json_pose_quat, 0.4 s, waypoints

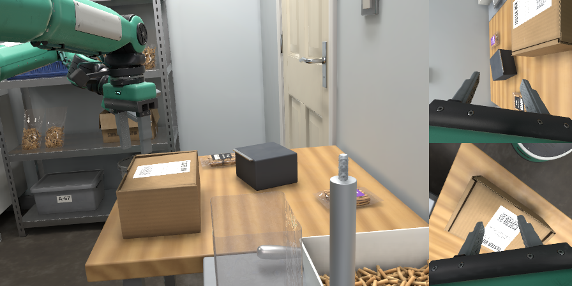R 563 -28 937, 0 -1 -100, -70 72 0, 57. L 573 182 973, 80 -40 -44, -40 19 -90, 70. Base. Camera 700 -820 1146, 2 96 -26, 100 -4 -7
{"right": {"position": [0.563, -0.028, 0.937], "rotation": [0.002, 0.376, -0.927, 0.002], "gripper": 0.057}, "left": {"position": [0.573, 0.182, 0.973], "rotation": [0.275, -0.451, 0.720, -0.450], "gripper": 0.070}, "base": [0.000, 0.000, 0.000]}

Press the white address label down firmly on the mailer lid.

{"right": {"position": [0.549, -0.116, 0.975], "rotation": [0.004, 0.376, -0.927, 0.002], "gripper": 0.070}, "left": {"position": [0.573, 0.182, 0.974], "rotation": [0.274, -0.451, 0.721, -0.449]}}
